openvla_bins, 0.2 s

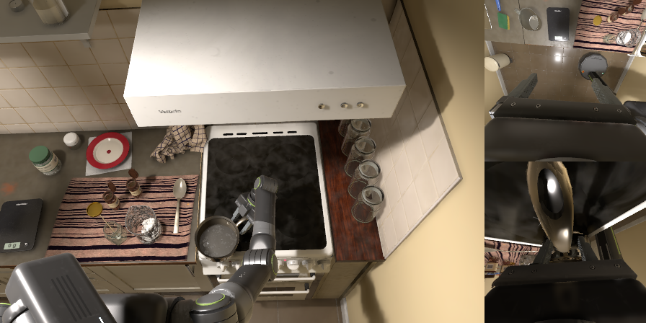R -13 237 1425, -46 72 51, 58 68 -44, 50. L -862 53 900, 5 51 86, 100 -3 -4, 110. Camera 2293, -5 -51 -86

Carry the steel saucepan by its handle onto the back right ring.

128 128 128 128 128 128 28 128 128 128 128 128 128 255
